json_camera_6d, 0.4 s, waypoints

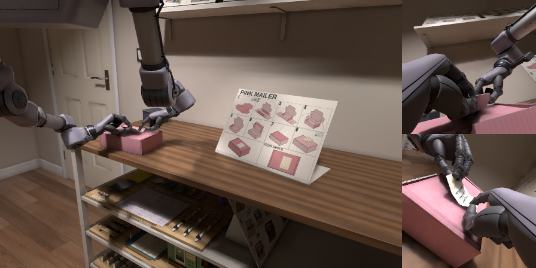R -215 0 1228, -25 90 36, -90 -35 25, 0, tips 33 78 95, 27 115 120, 5 40 64, -11 38 59, -27 36 55. L -312 -28 1167, 84 27 46, -21 96 -19, 0, tips 16 -40 123, 21 -52 124, 5 -51 124, -12 -43 56, -28 -40 51. Base. Camera 1217, 2 -96 -29
{"right": {"position": [-0.215, 0.000, 1.228], "rotation": [-0.350, 0.264, -0.899, -0.902, -0.353, 0.247], "gripper": 0.000, "thumb": [0.033, 0.078, 0.095], "index": [0.027, 0.115, 0.120], "middle": [0.005, 0.040, 0.064], "ring": [-0.011, 0.038, 0.059], "little": [-0.027, 0.036, 0.055]}, "left": {"position": [-0.312, -0.028, 1.167], "rotation": [0.493, -0.061, -0.868, -0.208, 0.960, -0.186], "gripper": 0.000, "thumb": [0.016, -0.040, 0.123], "index": [0.021, -0.052, 0.124], "middle": [0.005, -0.051, 0.124], "ring": [-0.012, -0.043, 0.056], "little": [-0.028, -0.040, 0.051]}, "base": [0.000, 0.000, 0.000]}

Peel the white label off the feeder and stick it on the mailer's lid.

{"right": {"position": [-0.217, 0.010, 1.229], "rotation": [-0.353, 0.264, -0.898, -0.904, -0.342, 0.255], "gripper": 0.000, "thumb": [0.033, 0.079, 0.094], "index": [0.026, 0.110, 0.122], "middle": [0.005, 0.040, 0.065], "ring": [-0.011, 0.038, 0.059], "little": [-0.027, 0.036, 0.054]}, "left": {"position": [-0.313, -0.027, 1.167], "rotation": [0.493, -0.061, -0.868, -0.209, 0.960, -0.187], "gripper": 0.000, "thumb": [0.016, -0.046, 0.121], "index": [0.021, -0.047, 0.122], "middle": [0.005, -0.047, 0.122], "ring": [-0.012, -0.043, 0.056], "little": [-0.028, -0.041, 0.051]}, "base": [0.000, 0.000, 0.000]}
